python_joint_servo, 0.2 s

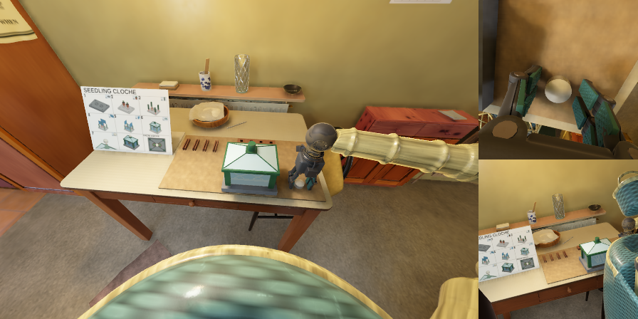R joints 96 60 83 133 91 87 -107, 537 -203 788, 0 0 -100, 1 -100 0, 61. Torso joints 470. Camera 131 7 1320, 69 7 -72, 9 -100 0
arm.servo_j([1.684, 1.039, 1.446, 2.321, 1.596, 1.512, -1.869])
arm.gripper.move(0.061)
torso.move(0.470)

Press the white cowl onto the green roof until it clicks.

arm.servo_j([1.685, 1.039, 1.447, 2.322, 1.596, 1.511, -1.868])
